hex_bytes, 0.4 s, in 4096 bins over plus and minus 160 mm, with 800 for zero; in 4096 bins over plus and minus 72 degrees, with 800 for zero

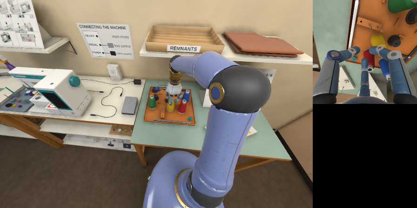R 97 513 455, 1 100 -1, 34 1 94, 26, tips 0 -21 147, 18 10 146, -18 10 147. Base. Camera 1470, 0 77 64, 100 0 0

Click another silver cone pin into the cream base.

A1D7B4941805800800D1C800800800800800800800800800800800800
